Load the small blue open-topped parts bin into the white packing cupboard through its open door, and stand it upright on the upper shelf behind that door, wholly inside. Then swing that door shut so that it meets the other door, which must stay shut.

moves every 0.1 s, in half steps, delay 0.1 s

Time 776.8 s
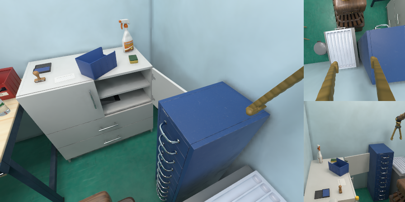C542 R579585311500600500460500592140

hold
R493500512500502500500
R479500534500504500494
R463500560500506500500
R450502582502510501493
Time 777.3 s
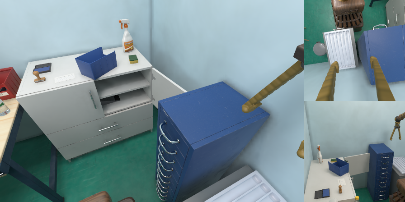C542 R576585316500600500462500593134

R445502594502512501500
R442502599502512501496
R440502599504512501500
R440502599504512501496
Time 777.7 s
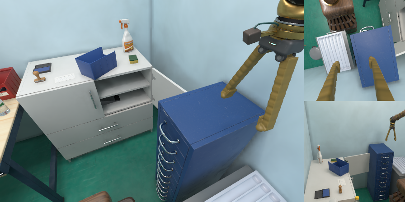C542 R564586336500600500470500595126

R439502597505512503500
R439502597505512503496
R439502597505512503500
R437502598504510501496
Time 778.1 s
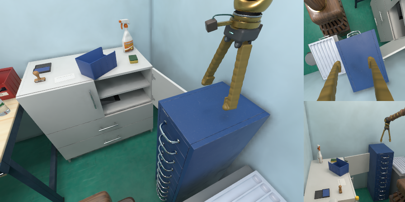C542 R550586359500600501480499598118

R437502598504510501500
R435502596505512503496
R435502594505514503500
R433502595505512503496
